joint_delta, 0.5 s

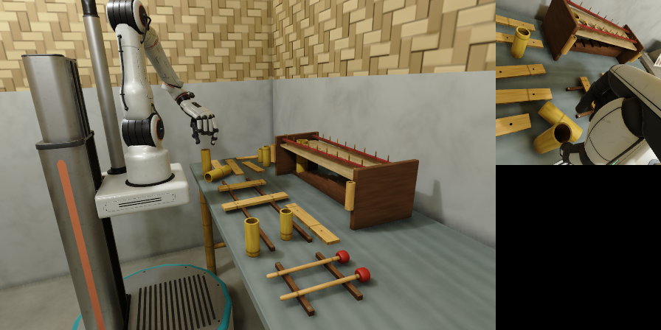R joints -68 -4 130 -62 88 103, 309 260 173, 0 -1 -100, 71 -70 1, 39, tips 21 25 176, 22 108 178, 9 62 105, -14 57 93, -31 55 85. Torso joints 417. Base. Camera 111 -1031 434, 28 91 -29, 95 -31 -4

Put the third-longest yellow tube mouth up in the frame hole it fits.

R496514500508483518500t500500500i500500500m500500500r500500500l500500500 B500500500
